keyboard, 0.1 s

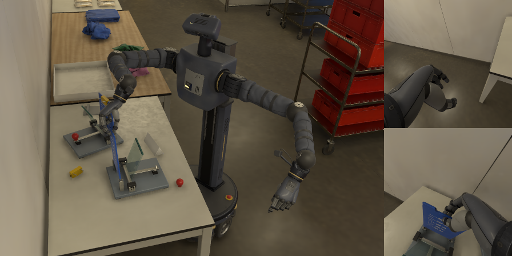R -292 906 1272, 17 90 -40, -92 0 -39, 1, tips 15 40 124, 23 56 125, 7 55 125, -10 43 55, -22 42 50. L 368 1044 1020, -29 95 13, 38 -1 93, 30, tips 15 -16 124, 15 -77 126, 7 -44 74, -10 -40 66, -22 -39 60. Base. Camera 1986, 3 56 83, 100 -5 0

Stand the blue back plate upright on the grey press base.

R> a1 w2 x1 thumb -1 0 0
